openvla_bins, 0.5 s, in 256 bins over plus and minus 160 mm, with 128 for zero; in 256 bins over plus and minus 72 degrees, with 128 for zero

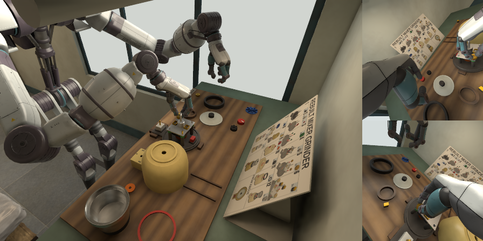R -8 -36 856, 2 78 63, 99 9 -13, 5, tips 21 45 153, 33 70 155, 8 71 154. L 165 -186 930, 1 78 62, -50 -53 68, 13, tips 24 -35 133, 26 -82 136, 9 -55 92. Base. Camera 629, -2 -78 -62

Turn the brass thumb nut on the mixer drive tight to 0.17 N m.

128 128 128 128 145 141 11 128 128 128 128 128 128 129 127 129 128 128 128 128 128 128 29 128 128 128 128 128 128 128 128 128 128 128 128
